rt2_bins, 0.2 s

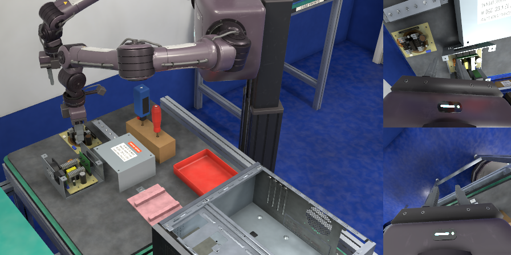R 630 -205 118, -1 -1 -100, -100 -7 1, 41. L 546 137 124, 1 0 -100, -21 98 0, 43. Base. Camera 389 1519 1183, -12 -78 -61, -99 14 2

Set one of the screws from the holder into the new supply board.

0 128 128 128 128 128 128 161 106 100 124 128 129 101 218 128 128 128
